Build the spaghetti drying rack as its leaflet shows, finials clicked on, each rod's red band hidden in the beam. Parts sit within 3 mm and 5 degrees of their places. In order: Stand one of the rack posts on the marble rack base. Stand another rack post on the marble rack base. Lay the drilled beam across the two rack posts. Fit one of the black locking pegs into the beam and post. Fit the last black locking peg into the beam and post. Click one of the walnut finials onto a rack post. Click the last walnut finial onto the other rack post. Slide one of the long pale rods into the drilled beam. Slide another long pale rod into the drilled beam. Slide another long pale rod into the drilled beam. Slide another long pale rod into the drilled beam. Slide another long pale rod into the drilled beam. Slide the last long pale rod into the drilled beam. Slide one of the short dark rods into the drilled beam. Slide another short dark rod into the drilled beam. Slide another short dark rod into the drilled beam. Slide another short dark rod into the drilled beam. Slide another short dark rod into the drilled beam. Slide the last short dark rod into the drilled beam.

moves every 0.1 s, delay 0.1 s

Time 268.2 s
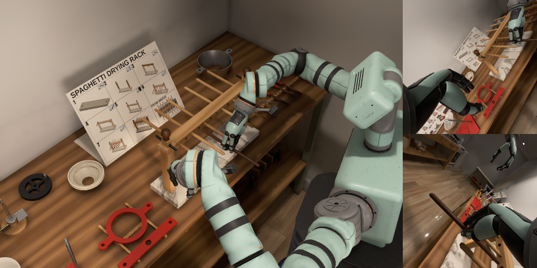C546 R522748479493599492437489423005t512533605i519551607m502551607e581727559 L489715414500600500557500418035t512484605i518437605m504437605e538700339

hold
R498501504
R494503508
R493502509
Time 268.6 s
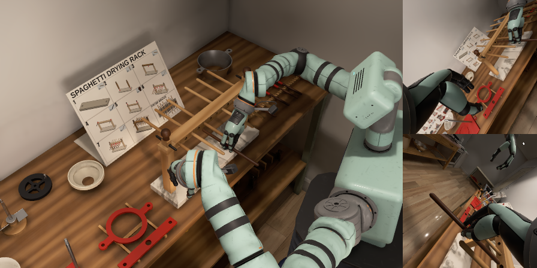C546 R521749481493599492437489423005t512533605i519551607m502551607e581728559 L489715414500600500557500418035t512484605i518437605m504437605e538700339

R493501508
R494500507
R495499506
R496498505
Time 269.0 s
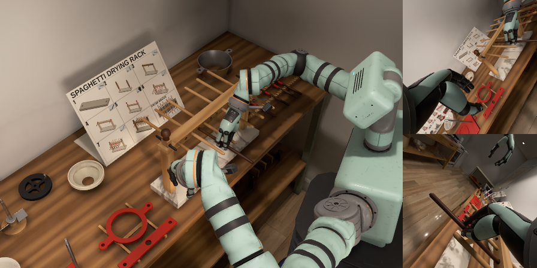C546 R517750484493599491437489423005t512533605i519551607m502551607e581728559 L489715414500600500557500418035t512484605i518437605m504437605e538700339

R497498504
hold
hold
hold
R497498505
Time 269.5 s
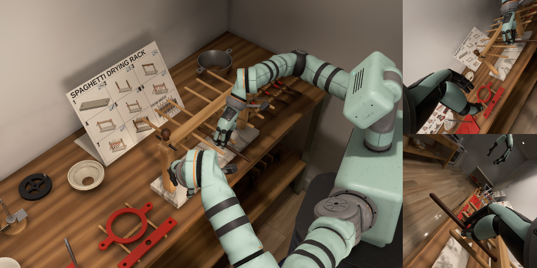C546 R516750485493599492437489423005t512533605i519551607m502551607e581728559 L489715414500600500557500418035t512484605i518437605m504437605e538700339

R491497510
R488498513500499499500
R488498513
R490498511
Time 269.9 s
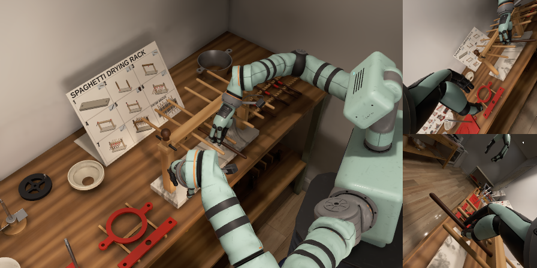C546 R512750489494599491437490423005t512533605i519551607m502551607e580729558 L489715414500600500557500418035t512484605i518437605m504437605e538700339

R493498508
R497498504
hold
hold
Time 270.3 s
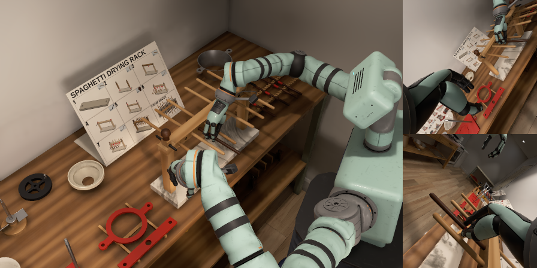C546 R508749492494599491437490423005t512533605i519551607m502551607e580729557 L489715414500600500557500418035t512484605i518437605m504437605e538700339

Rt500503499i500496499m500497499
R501499501t500501500i500499500m500499500
R501499501499500500500t500499500i500501500m500501500
Ri500502500m500502500
